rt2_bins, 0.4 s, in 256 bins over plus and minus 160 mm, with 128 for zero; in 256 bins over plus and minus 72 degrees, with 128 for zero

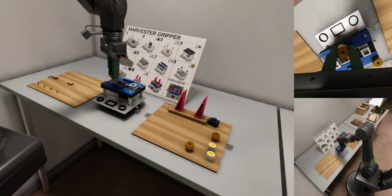R 461 -180 143, 0 -1 -100, 60 80 -1, 24. Base. Camera -116 -477 399, 85 24 -47, 31 -95 7

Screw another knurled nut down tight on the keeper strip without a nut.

0 144 164 116 128 128 148 255 128 128 128
